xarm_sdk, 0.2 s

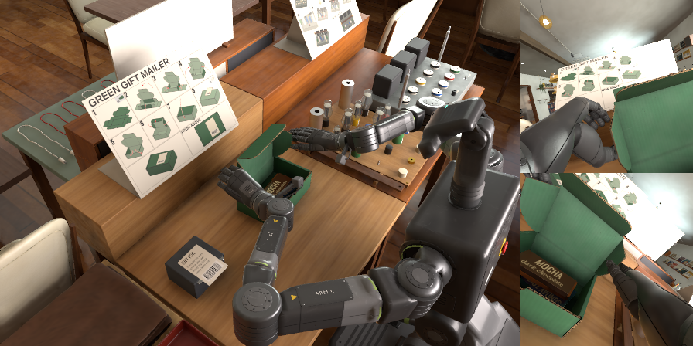R 537 -142 875, 35 4 -94, 94 6 35, 30, tips 56 104 74, 26 145 95, 4 153 102, -17 145 98, -40 123 85. L 612 128 943, 64 -38 -66, -75 -14 -64, 43, tips 16 -17 124, 21 -76 125, 4 -75 125, -12 -76 122, -27 -78 109. Base. Camera 24 801 1858, 43 -57 -70, -80 -61 0
right.set_servo_cartesian([536.9, -142.0, 874.8, 159.6, -0.7, 94.1])
right.set_gripper_position(265)
right.move_thumb(55.8, 104.0, 74.2)
right.move_index(26.4, 144.9, 95.4)
right.move_middle(4.2, 152.9, 102.2)
right.move_ring(-17.4, 144.6, 97.7)
right.move_little(-39.9, 123.2, 85.1)
left.set_servo_cartesian([612.1, 128.2, 943.2, -136.0, -22.4, -99.5])
left.set_gripper_position(382)
left.move_thumb(16.1, -17.4, 124.4)
left.move_index(21.0, -75.7, 125.2)
left.move_middle(4.3, -75.2, 124.9)
left.move_ring(-12.1, -76.1, 121.7)
left.move_little(-27.5, -78.3, 109.2)
base.move(0.0, 0.0, 0.0)

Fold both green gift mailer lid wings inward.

right.set_servo_cartesian([533.2, -135.5, 874.5, 160.0, -0.3, 95.0])
right.set_gripper_position(259)
right.move_thumb(55.6, 104.2, 74.0)
right.move_index(31.6, 144.0, 96.2)
right.move_middle(4.2, 153.3, 101.6)
right.move_little(-39.8, 122.6, 85.6)
left.set_servo_cartesian([609.5, 120.6, 942.6, -136.0, -22.6, -99.4])
left.set_gripper_position(388)
left.move_thumb(18.8, -17.0, 124.2)
left.move_index(21.0, -75.4, 125.0)
left.move_middle(4.1, -74.7, 124.8)
left.move_ring(-12.0, -75.6, 121.8)
left.move_little(-27.9, -77.7, 109.2)
base.move(0.1, 0.0, 0.0)
